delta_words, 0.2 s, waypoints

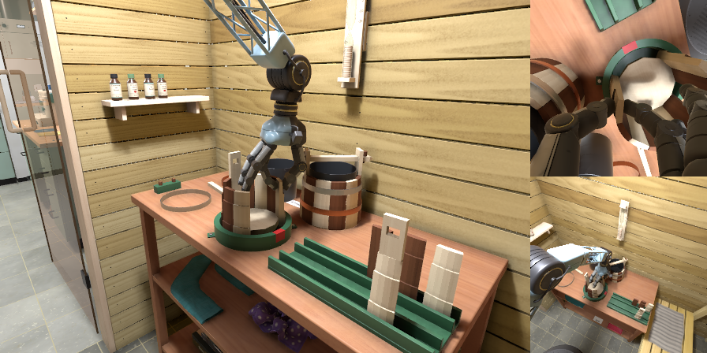R 38 274 793, -7 100 -2, -97 -7 -23, 5, tips 0 -16 175, 30 96 176, 0 13 177, -30 96 176. Camera 1191, 0 31 95, 100 0 0

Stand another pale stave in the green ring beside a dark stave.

R down 1 tipaway 0 close 5t500499500i500500500m500499500r500500500
